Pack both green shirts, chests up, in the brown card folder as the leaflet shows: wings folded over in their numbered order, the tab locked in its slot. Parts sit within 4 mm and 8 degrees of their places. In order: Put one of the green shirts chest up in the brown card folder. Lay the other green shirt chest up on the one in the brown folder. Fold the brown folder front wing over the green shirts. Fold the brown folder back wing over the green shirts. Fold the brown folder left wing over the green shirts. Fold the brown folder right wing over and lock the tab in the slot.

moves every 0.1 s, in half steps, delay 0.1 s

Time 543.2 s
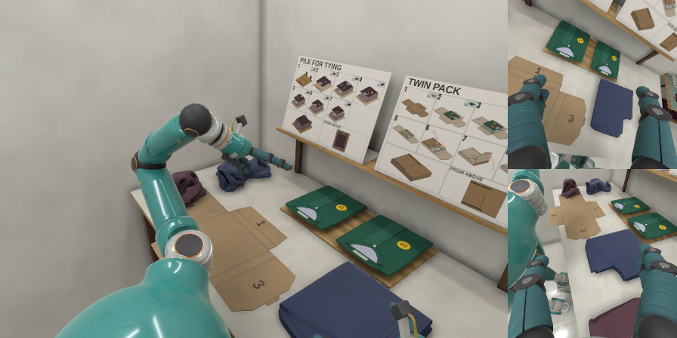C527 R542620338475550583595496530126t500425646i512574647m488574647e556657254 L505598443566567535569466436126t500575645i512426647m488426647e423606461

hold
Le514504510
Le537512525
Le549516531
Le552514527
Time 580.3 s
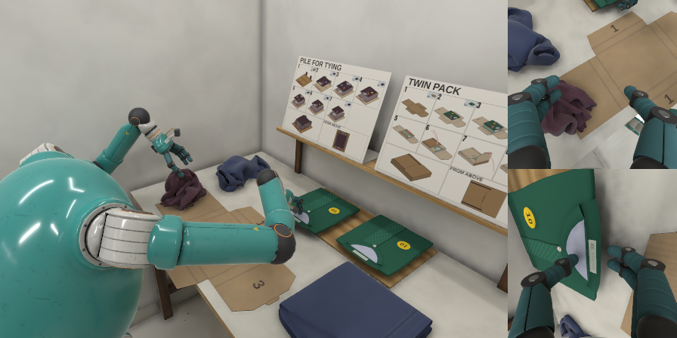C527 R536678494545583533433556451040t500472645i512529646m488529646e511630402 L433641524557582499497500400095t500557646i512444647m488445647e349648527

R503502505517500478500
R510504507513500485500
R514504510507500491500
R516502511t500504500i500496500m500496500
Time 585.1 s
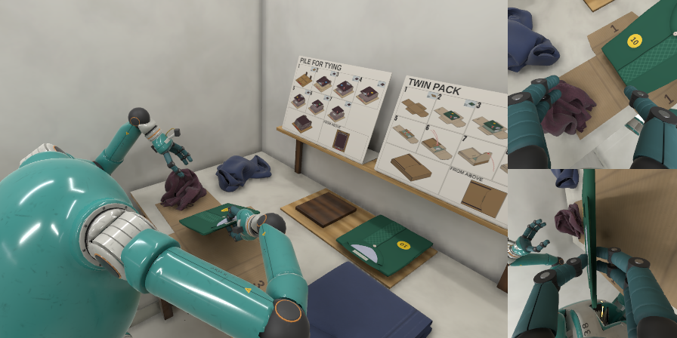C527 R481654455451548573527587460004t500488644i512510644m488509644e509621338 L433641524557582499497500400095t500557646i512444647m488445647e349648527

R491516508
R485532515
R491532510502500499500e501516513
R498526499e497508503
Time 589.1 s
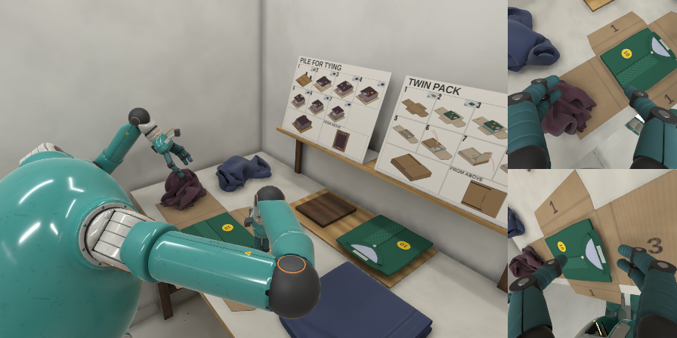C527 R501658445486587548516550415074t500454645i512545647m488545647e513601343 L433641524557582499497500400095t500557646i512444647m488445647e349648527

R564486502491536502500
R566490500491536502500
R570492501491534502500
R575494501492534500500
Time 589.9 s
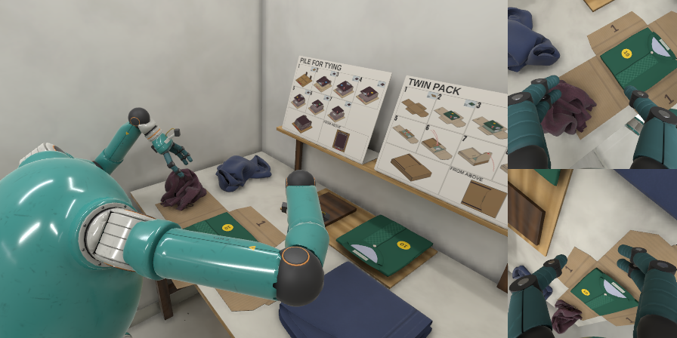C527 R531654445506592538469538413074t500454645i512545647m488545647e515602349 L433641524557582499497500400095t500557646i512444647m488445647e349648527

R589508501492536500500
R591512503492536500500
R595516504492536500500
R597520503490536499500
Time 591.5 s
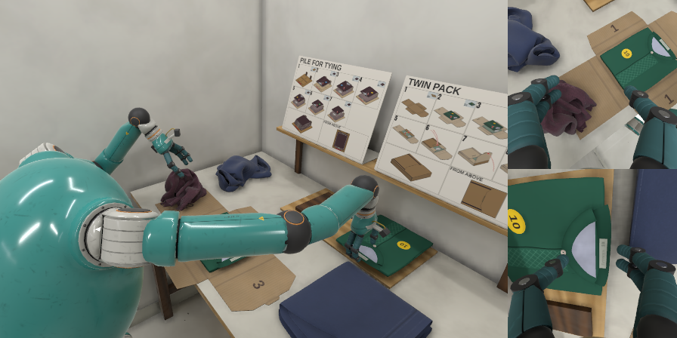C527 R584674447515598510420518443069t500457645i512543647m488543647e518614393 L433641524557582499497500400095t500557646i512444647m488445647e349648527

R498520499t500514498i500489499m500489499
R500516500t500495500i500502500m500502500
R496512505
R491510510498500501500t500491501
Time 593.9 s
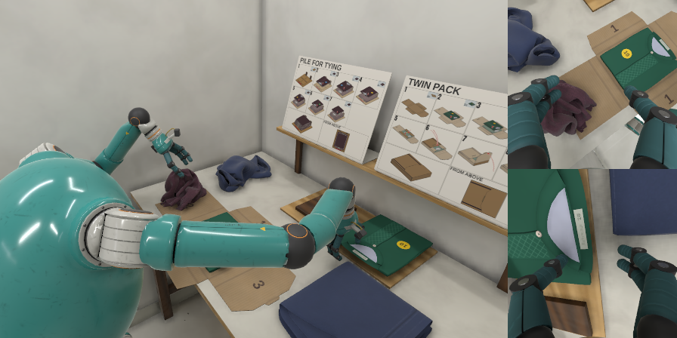C527 R573676452521597511415524453074t500454645i512545646m488545646e519616384 L433641524557582499497500400095t500557646i512444647m488445647e349648527

R515498500501520498500
R518496503500520500500
R518498503500520500500
R520500502500526500500
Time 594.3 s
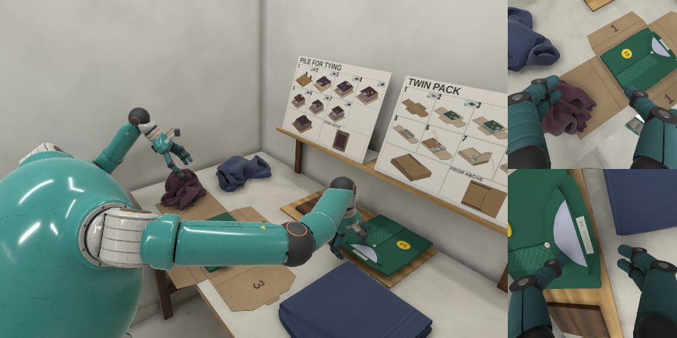C527 R576675451524597509409526467074t500454645i512545646m488545646e519616386 L433641524557582499497500400095t500557646i512444647m488445647e349648527

R520506502500530500500
R514514502499520498500
R506518500
R502518499500502500500
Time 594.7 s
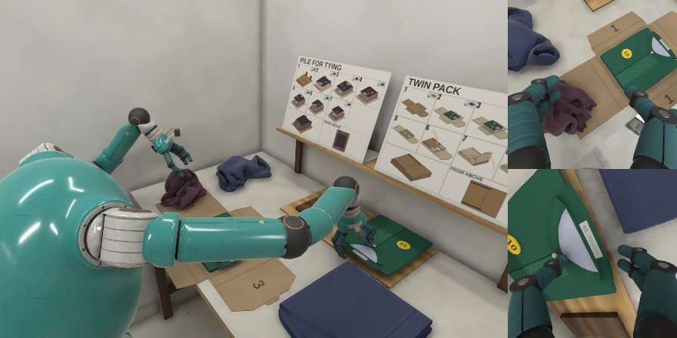C527 R580678452526597504405526483074t500454645i512545646m488545646e518617392 L433641524557582499497500400095t500557646i512444647m488445647e349648527

R500514500
R495510503
R488508505
R483506508t500501501
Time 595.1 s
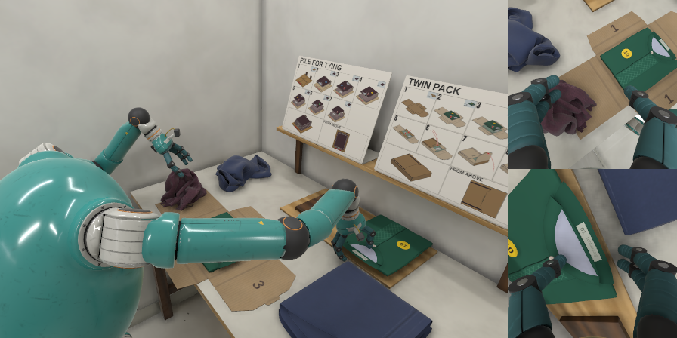C527 R579679452526596504405526484076t500452645i512545646m488545646e517618392 L433641524557582499497500400095t500557646i512444647m488445647e349648527

R478506512
R473506515t500504501
R473504515
R473504515t500507500
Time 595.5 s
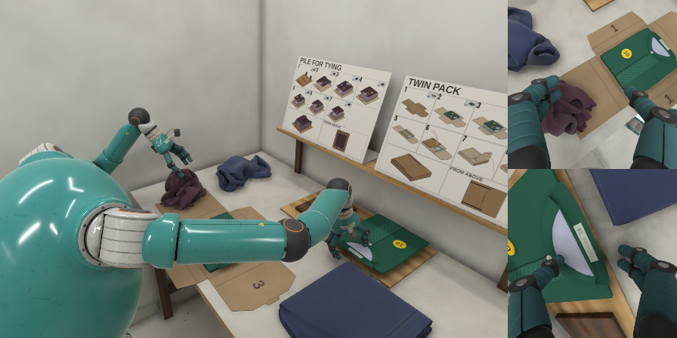C527 R575679454526596504405527484079t500449646i512545646m488545646e517618391 L433641524557582499497500400095t500557646i512444647m488445647e349648527

R473506513t500507500
R476506512t500508500
R481504509
R488496507t500508500
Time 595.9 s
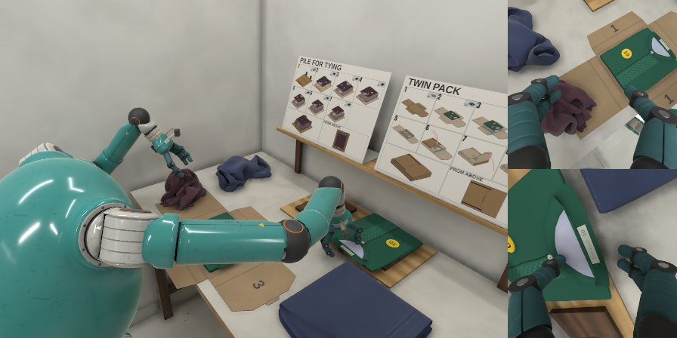C527 R571679457527596504405527484077t500451645i512545646m488545646e517619391 L433641524557582499497500400095t500557646i512444647m488445647e349648527

R493486504
R498488501
Rt500500501
Rt500496500
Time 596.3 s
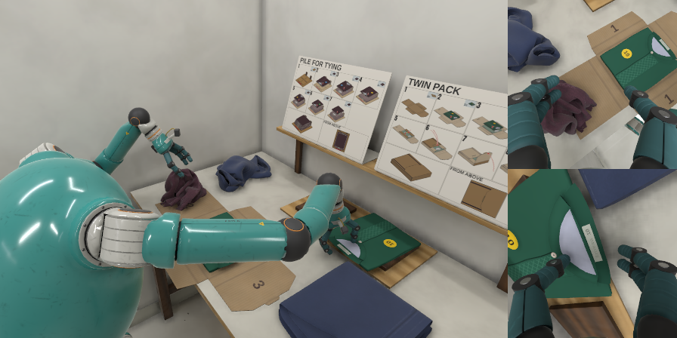C527 R569677457525597504405526483070t500458645i512545646m488545646e518618391 L433641524557582499497500400095t500557646i512444647m488445647e349648527

hold
R501500498501498498500t500504499i500495500m500495500
R502500494504486493500t500512500i500488501m500487501
R504502487505476489500i500488500
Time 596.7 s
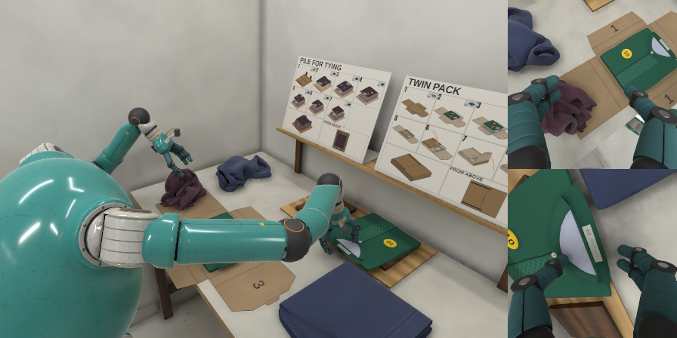C527 R569677457527596505406527482069t500457645i512543646m488544646e518618391 L433641524557582499497500400095t500557646i512444647m488445647e349648527

R503504482506472487500t500511500i500488500m500488500
R502504484506470487500t500505500i500495500m500495500
R502502484506470487500t500504500i500495500m500495500
R502502486506474485500t500507498i500495499m500495499
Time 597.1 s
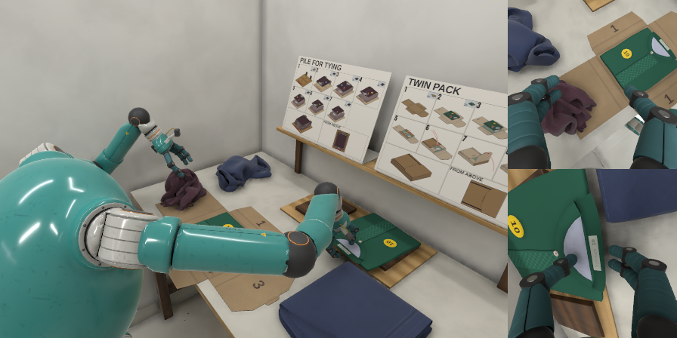C527 R571678454534593516415538463045t500469646i512531647m488531647e519618380 L433641524557582499497500400095t500557646i512444647m488445647e349648527

R496504486510484478500t500501500i500498500m500498500
R488502490516494471500m500499500
R489500495519498470500
R496500499519500470500
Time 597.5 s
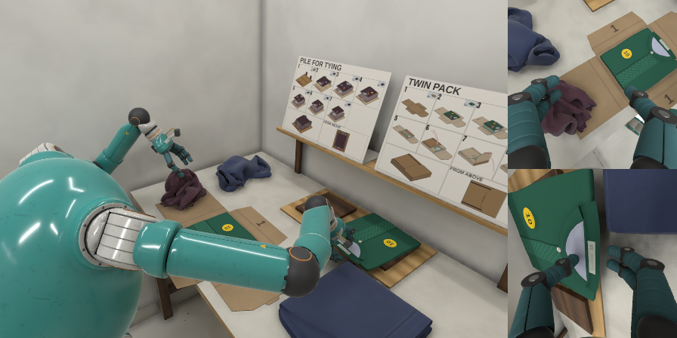C527 R570678452549583527428556459040t500471645i512529646m488529647e518618368 L433641524557582499497500400095t500557646i512444647m488445647e349648527

R505504504515500475500e495510480
R512504510511500482500
R516502511
R516502509501500498500t500504500i500496500m500496500
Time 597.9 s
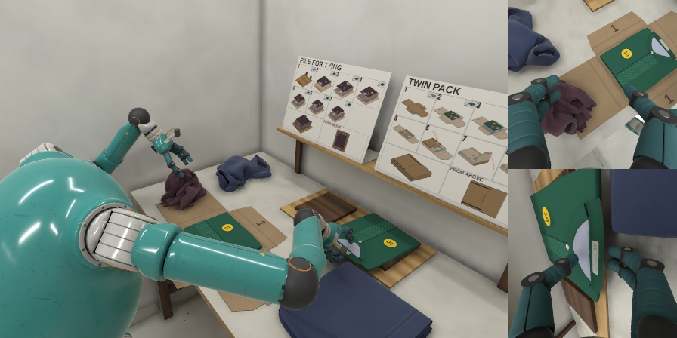C527 R572678453562571535438571466041t500471646i512529647m488529647e517620363 L433641524557582499497500400095t500557646i512444647m488445647e349648527

R514500508t500505500i500495500m500495500
R509502505t500505500i500491500m500495500
R502500501501500498500t500505500i500495500m500495500
R496498499503500497500t500509500i500496500m500491500
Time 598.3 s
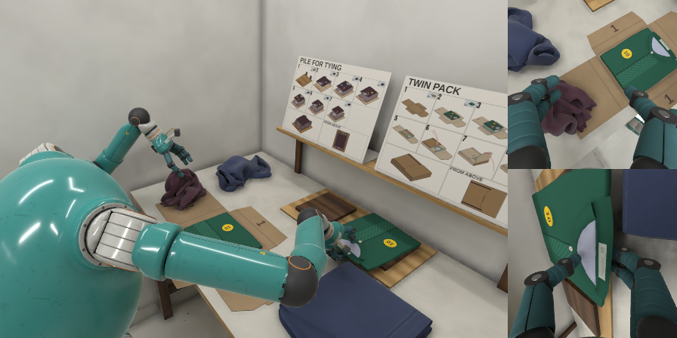C527 R574678454562570535438571466032t500475646i512523647m488524647e517621365 L433641524557582499497500400095t500557646i512444647m488445647e349648527

R493498496504500495500t500505500i500502500m500495500
R493496496504500493500t500508500i500502500m500492500
R493496496505500491500m500501500
R493496496505500491500t500505500
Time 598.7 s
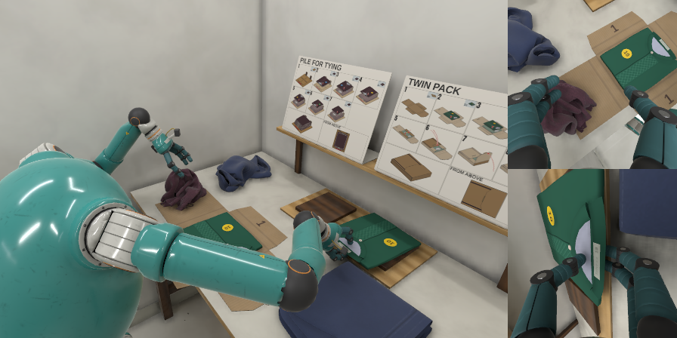C527 R573677454565566537442575468021t500483646i512523647m488518647e517622363 L433641524557582499497500400095t500557646i512444647m488445647e349648527

R493498496504500493500t500504498i500495499m500495498
R495496496504500493500t500514493i500487496m500484495
R497494497t500523487i500479493m500476491
R496490499t500525486i500480492m500477490
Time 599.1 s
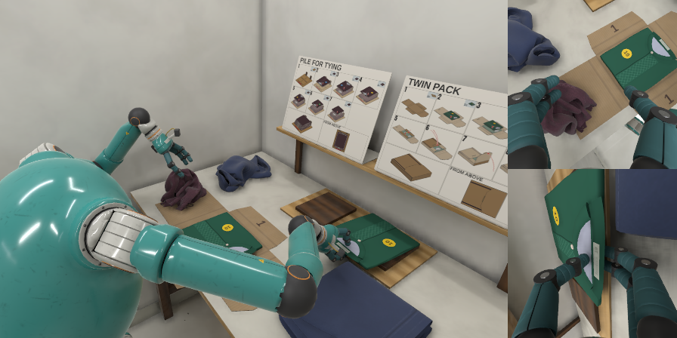C527 R572677453569562539446579470012t500488644i512518645m488516646e516623360 L433641524557582499497500400095t500557646i512444647m488445647e349648527

R498484499t500524486m500478490
R498474499i500484494m500479491
R490444497499498502500
R481414495497494503500e506440479
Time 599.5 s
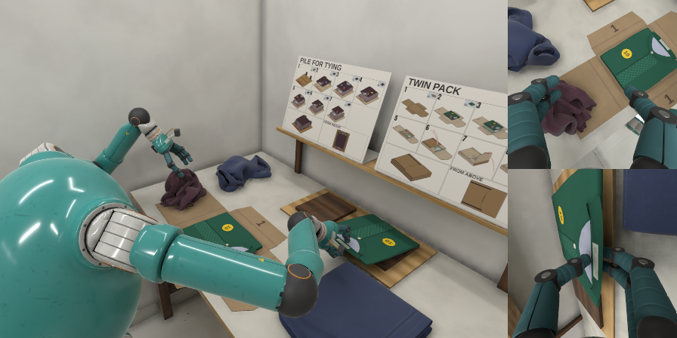C527 R571672453569562539446579470007t500490643i512514644m488513645e516621359 L433641524557582499497500400095t500557646i512444647m488445647e349648527

R471404494496488505500t500524487e503428474
R459408497496482505500
R451414498499474504500t500525486i500488496m500483493
R444422501499468504500
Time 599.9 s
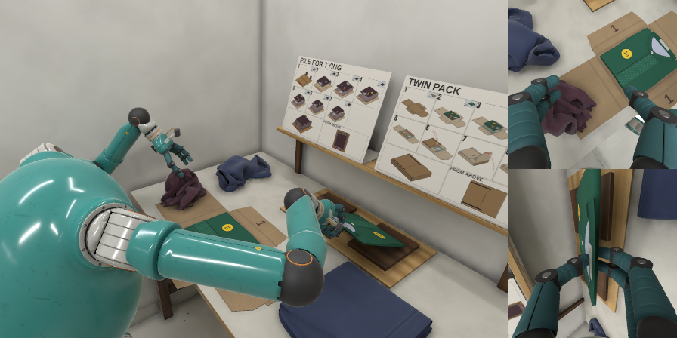C527 R563651452562564545448577462005t500489644i512512643m488510644e517608354 L433641524557582499497500400095t500557646i512444647m488445647e349648527

R441434502499466502500t500527484i500488496
R441446504499464502500
R443458502499464502500
R443464504502464501500
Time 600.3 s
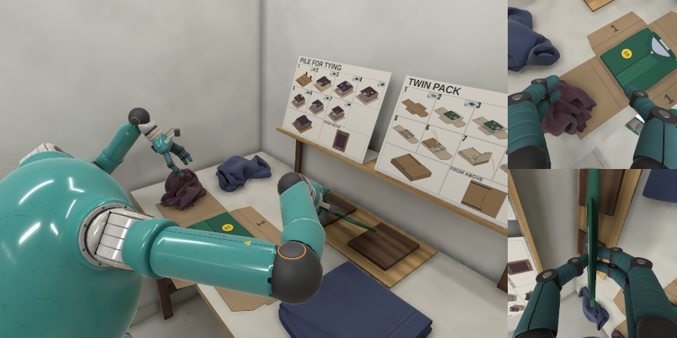C527 R549638453547566559458575449004t500490645i512512643m488510644e514596346 L433641524557582499497500400095t500557646i512444647m488445647e349648527

R443472504502464501500
R443478504502464501500
R443480504502464501500
R443484504502464501500
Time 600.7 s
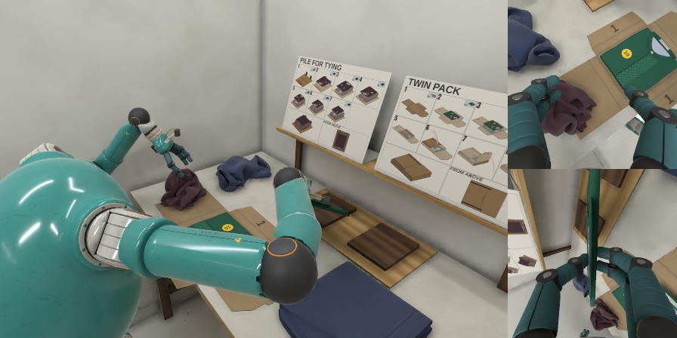C527 R538632454532565569471576441004t500490645i512512643m488510644e510590340 L433641524557582499497500400095t500557646i512444647m488445647e349648527

R445490505502464501500
R442494506504464501500
R442498506504464501500
R443500504504464499500
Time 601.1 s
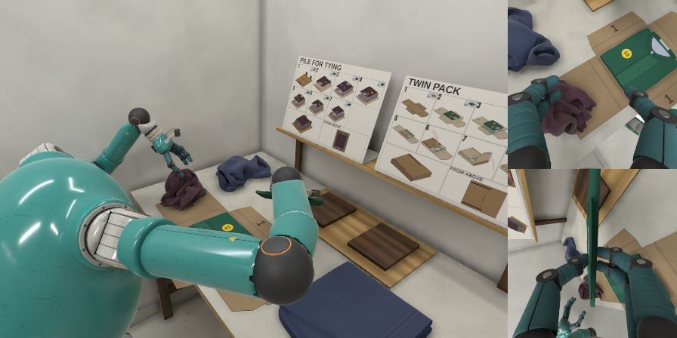C527 R522630456509564576490577437004t500490645i512512643m488510644e508587338 L433641524557582499497500400095t500557646i512444647m488445647e349648527

R443504504504464499500t500527482i500489496m500485495
R441508504504464501500
R440512506506464502500
R438516505506464500500
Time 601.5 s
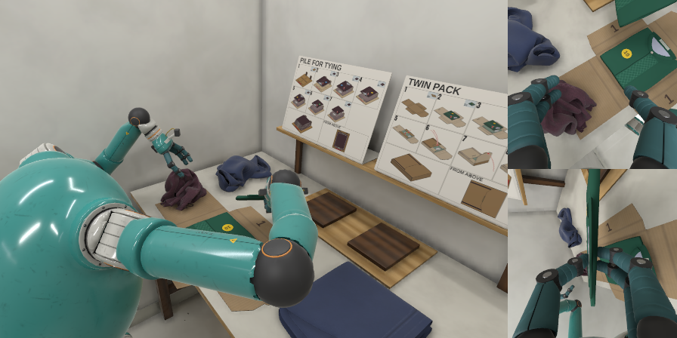C527 R509631456488562578507579438004t500490645i512512643m488510644e508588337 L433641524557582499497500400095t500557646i512444647m488445647e349648527

R437522503508464500500e508520509
R435528500508464502500e509524511
R434538500510466503500
R433550495512468503500
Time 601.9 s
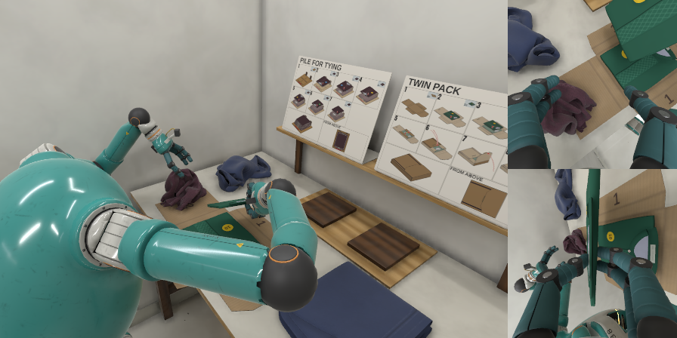C527 R495636457467557575522582447004t500490645i512512643m488510644e510593339 L433641524557582499497500400095t500557646i512444647m488445647e349648527

R434564490513474506500
R444570486515480506500
R468546489511490505500
R489516495
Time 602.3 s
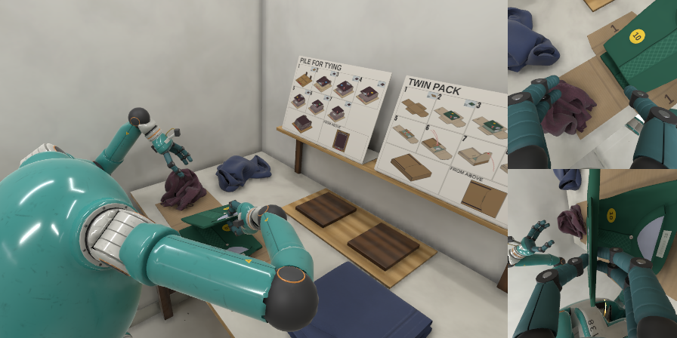C527 R481650455452549573527587459004t500490645i512512643m488510644e512604340 L433641524557582499497500400095t500557646i512444647m488445647e349648527

hold
hold
R495514511504494499500
R491530518509490498500
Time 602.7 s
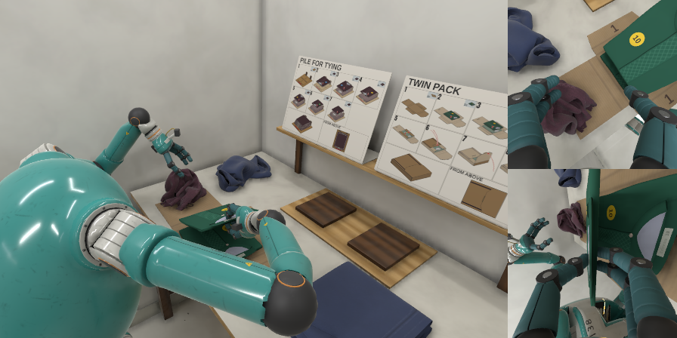C527 R481651455451548573527588461004t500490645i512512643m488510644e512606340 L433641524557582499497500400095t500557646i512444647m488445647e349648527

R495532511
R499526502t500528481i500489497m500485495
R501516498
hold
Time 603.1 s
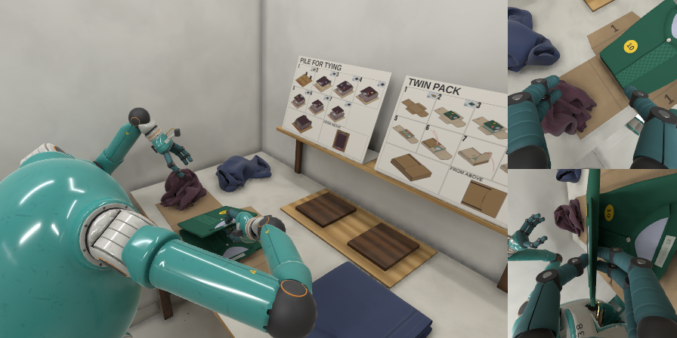C527 R480657457448546572529589465004t500490644i512512644m488510645e512614342 L433641524557582499497500400095t500557646i512444647m488445647e349648527

hold
hold
R503504497501500498500
R508510494501502498500
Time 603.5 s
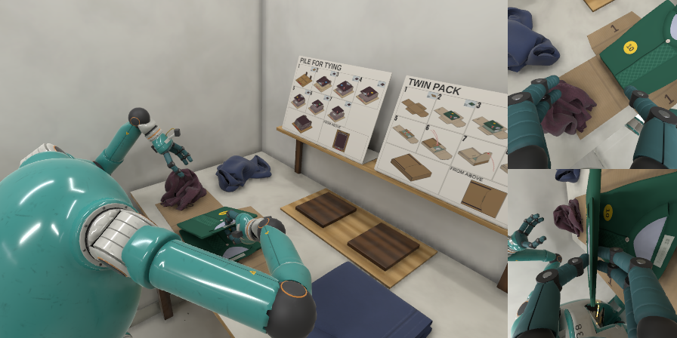C527 R480658457449546572529589464004t500490644i512512644m488510645e512614342 L433641524557582499497500400095t500557646i512444647m488445647e349648527

R508510494
R503508497500500500500t500522487i500491497m500488496
R501508498497500497500t500508496i500497499m500496499
R501508498493500494500t500499500i500501500m500501500
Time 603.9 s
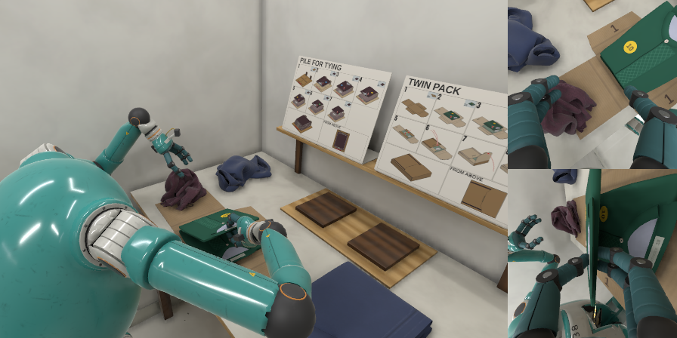C527 R481660456450547572530588464004t500490644i512512644m488511645e512615341 L433641524557582499497500400095t500557646i512444647m488445647e349648527

R501508498490500493500t500498500i500502500m500502500
R501510498486500492500t500500499i500499500m500500499
R501514498482500489500t500500499i500501500m500501500
R501518498481500486500t500497500i500503500m500503500
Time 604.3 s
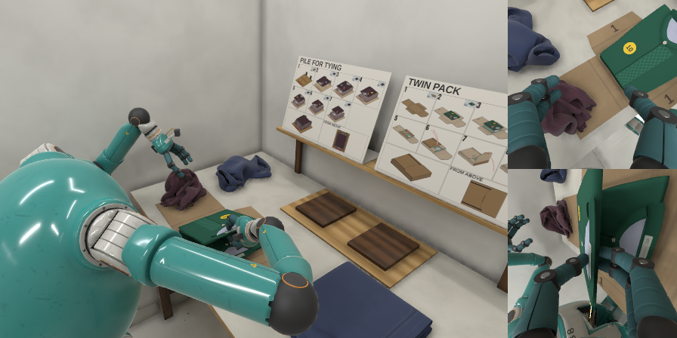C527 R481662455452555569534584457010t500487645i512515644m488513645e513611343 L433641524557582499497500400095t500557646i512444647m488445647e349648527

R501522498479500486500t500484500i500516501m500514501
R500524500479498486500t500489501i500510502m500509501
R499522502479500486500t500486500i500515501m500515500
R499522502481500486500t500485501i500516501m500521500
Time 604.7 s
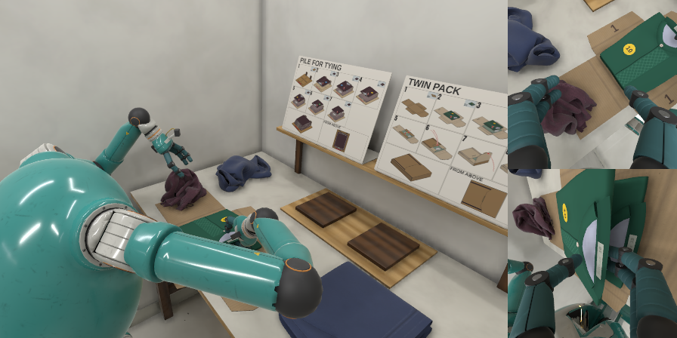C527 R482668455459571558544571444032t500476645i512526646m488524646e515608349 L433641524557582499497500400095t500557646i512444647m488445647e349648527

R497522503483500487500t500485500i500516500m500524498
R496518505484500489500m500518499e509500534
R496514505488500492500i500507500m500503500
R499510504490500493500t500498500i500504500m500495501
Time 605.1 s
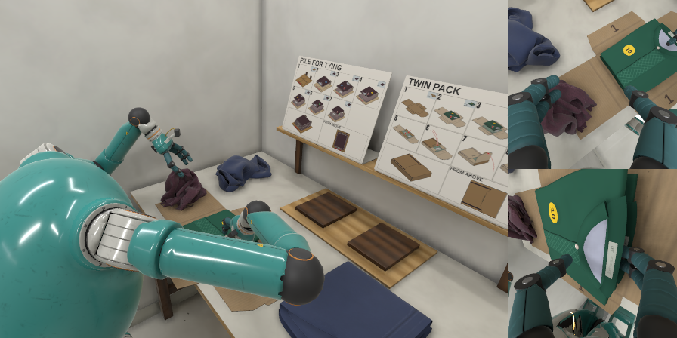C527 R481672455466581548549559436066t500461645i512542646m488546645e518609356 L433641524557582499497500400095t500557646i512444647m488445647e349648527

R501506496i500503500
R508498488
R512496480i500498500m500497500
R517498476i500495500
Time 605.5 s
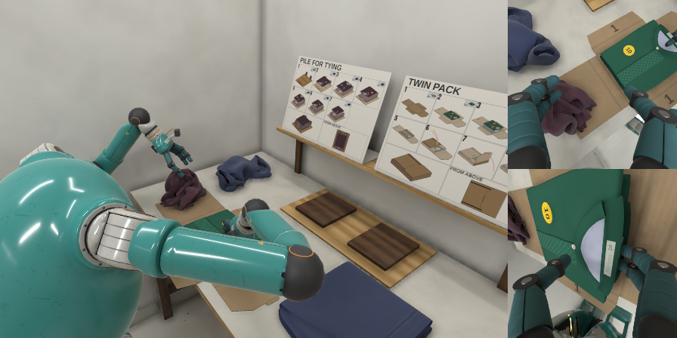C527 R482673454468583545550556434066t500460645i512545647m488541646e518609357 L433641524557582499497500400095t500557646i512444647m488445647e349648527

R518498474m500498500
R519494470i500496500
R523484465
R528472460m500501500
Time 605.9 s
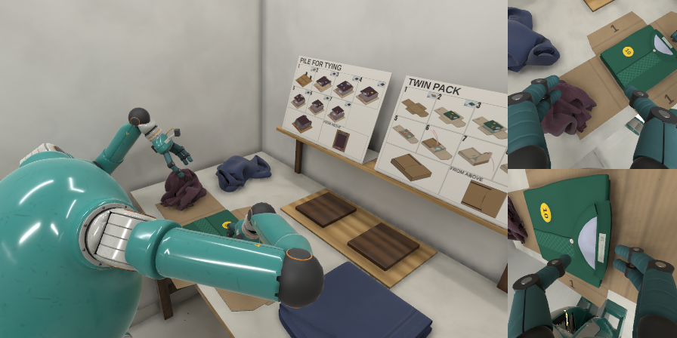C527 R486672447468583546550556434063t500460645i512540647m488539646e516605351 L433641524557582499497500400095t500557646i512444647m488445647e349648527

R532458455m500501500
R532452453
R519468470
hold
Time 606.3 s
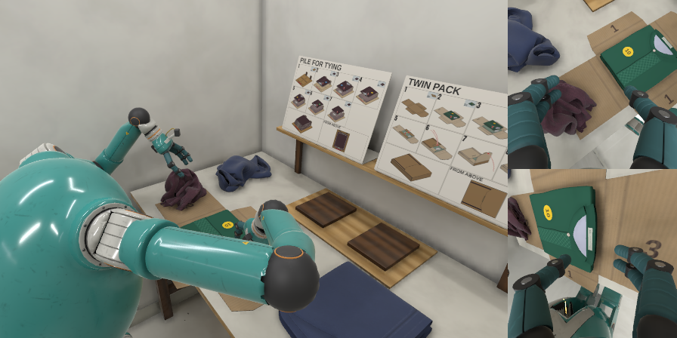C527 R493663438468583546551556434063t500460645i512540647m488539646e511595341 L433641524557582499497500400095t500557646i512444647m488445647e349648527

R500500500
hold
hold
B494495500
B485487499
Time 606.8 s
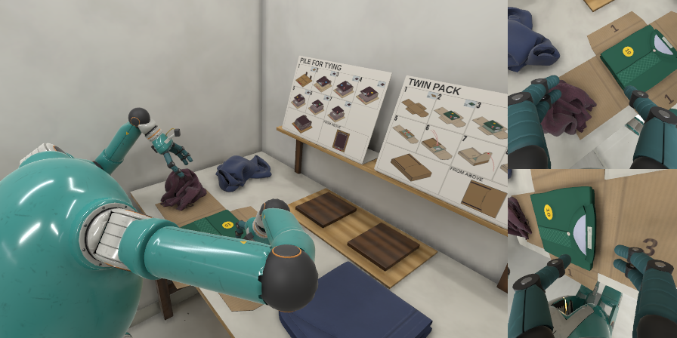C527 R493663438468583546551556434063t500460645i512540647m488539646e511593340 L433641524557582499497500400095t500557646i512444647m488445647e349648527

B477479498
R500498492 B473476498
B474477499
B481483499
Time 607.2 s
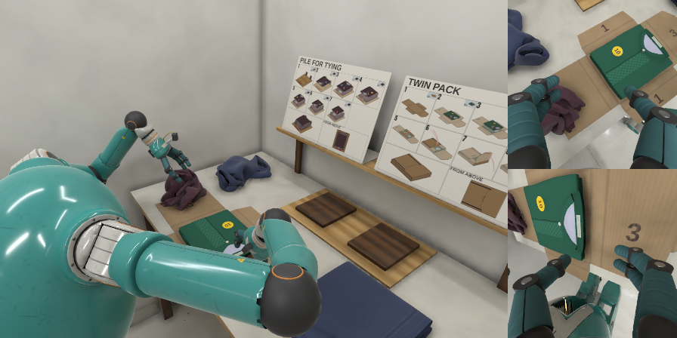C527 R492662425468583546550556434063t500460645i512540647m488539646e510593328 L433641511557582498497500400095t500557646i512444647m488445647e349648515

hold
hold
hold
hold
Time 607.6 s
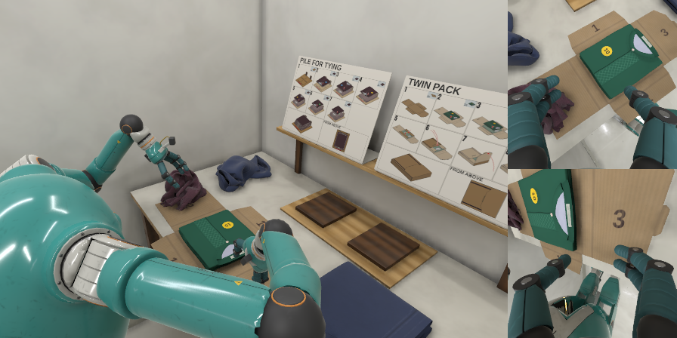C527 R492662418468583546550556434063t500460645i512540647m488540646e510593321 L433641505557582498497500400095t500557646i512444647m488445647e349648509

hold
hold
hold
hold
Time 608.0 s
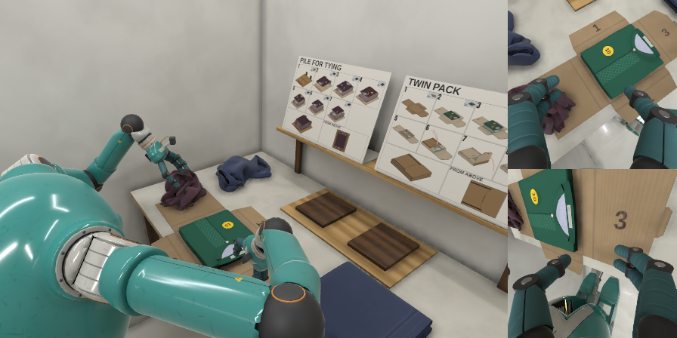C527 R492662419468583546550556434063t500460645i512540647m488540646e510593321 L433641505557582498497500400095t500557646i512444647m488445647e349648509

Lt500501500i500499500m500499500
Lt500505501i500495501m500495501
Lt500512501i500489501m500488501
Lt500515500i500488501m500488501
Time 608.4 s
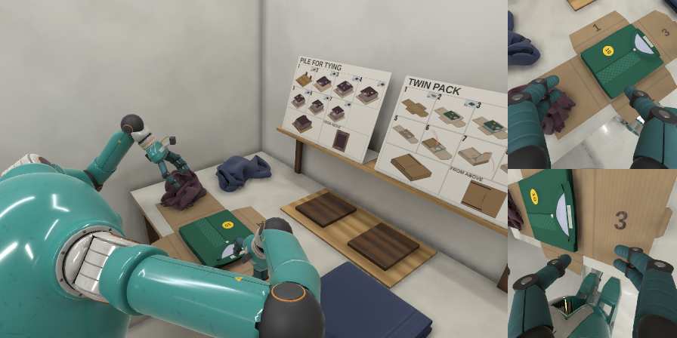C527 R492662419468583546550556434063t500460645i512540647m488540646e510593321 L433641505557582498497500400097t500558646i512443647m488444647e349648509

Lt500510500i500487499m500487499
Lt500507499
Lt500504499m500495499
hold
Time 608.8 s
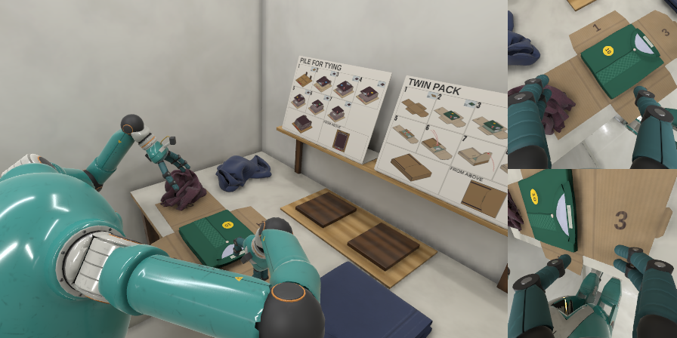C527 R492662419468583546550556434063t500460645i512540647m488540646e510593321 L433641505557582498497500400126t500572646i512428647m488428647e349648509

hold
Rt500498501i500501501m500501501
Rt500491502i500509502m500509502
Rt500479503i500517502m500520502
Rt500471500i500527500m500525501
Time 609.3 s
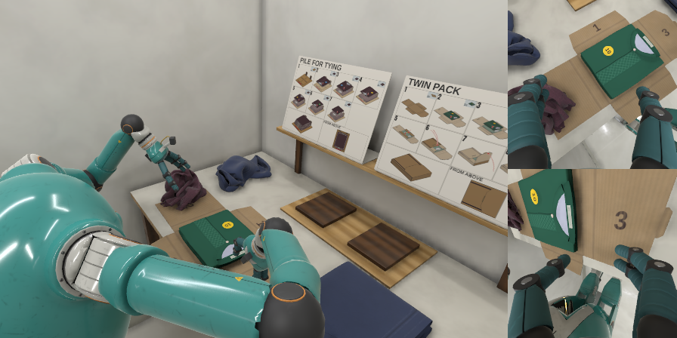C527 R492662419468583546550556434068t500457646i512542648m488542647e510593321 L433641505557582498497500400126t500575645i512427647m488426646e349648509

Rt500474498i500526498m500525498
Rm500517498
Ri500509498
Rm500504499
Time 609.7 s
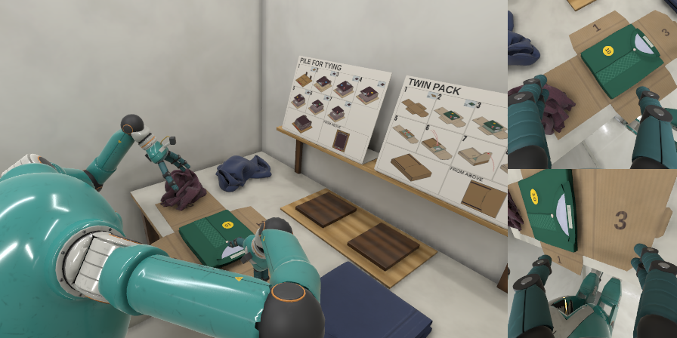C527 R492662419468583546550556434122t500429647i512569648m488567648e510593321 L433641505557582498497500400126t500575645i512427647m488426646e349648509

hold
L500504500501506502500t500492500i500508500m500508500e494488507
L502510501505518510500t500487500i500512500m500512500e484464520
L505516504510528515500t500488500i500512500m500512500e479444529
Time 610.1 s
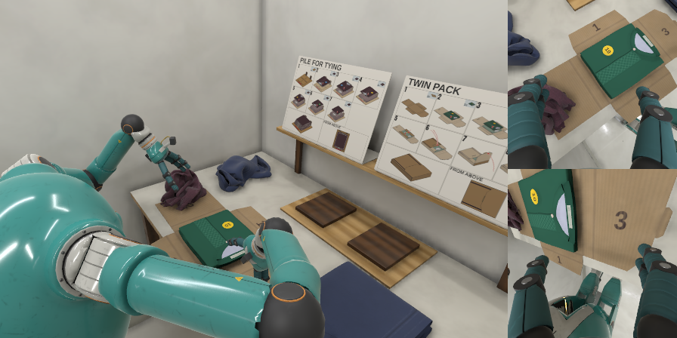C527 R492663419468583546550556434126t500425646i512574647m488574647e510593321 L433641505557582498495501400126t500574645i512428647m488428647e348647510

L506520508512532516500t500491500i500511500m500511500e482438528
L505522510510532515500t500493500i500510500m500511500e491450523
L504524514510530515500t500494500i500504500m500504500e506470514
L506526516510530515500t500494500i500504500m500504500
